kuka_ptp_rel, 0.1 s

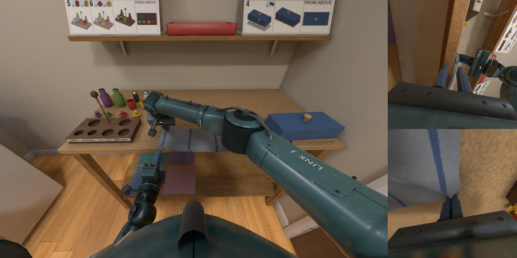R joints 82 -19 -90 39 61 -73 -117, 595 134 58, 42 0 -91, 1 100 0, 2. L joints -20 9 -22 120 -73 -24 160, 442 146 36, 100 -1 0, 0 -1 100, 22. Torso joints 296. Base. Head 0 41. Camera 113 0 471, 75 0 -66, 0 -100 0

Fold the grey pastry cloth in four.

R: GRIP(0.0)
L: PTP_REL {A1 1.04, A2 1.76, A3 -1.63, A4 1.02, A5 5.32, A6 -2.03, A7 -3.86}
L: GRIP(24.7)
